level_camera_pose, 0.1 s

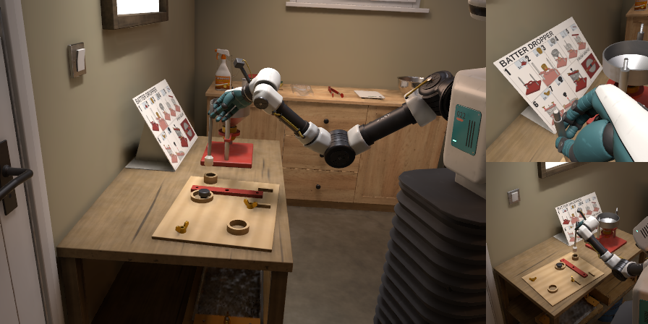R -83 345 1337, -71 69 -14, -19 0 98, 5, tips 14 37 124, 21 58 126, 4 56 125, -13 51 122, -27 53 109. Base. Camera 595, 2 36 93, 100 -5 0
R479586584429569486481500598005t500500500i500500500m500500500r500500500l500500500 B500500500

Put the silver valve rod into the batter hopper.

R478577593428569490486500599000t503518493i499488496m500493496l500501500
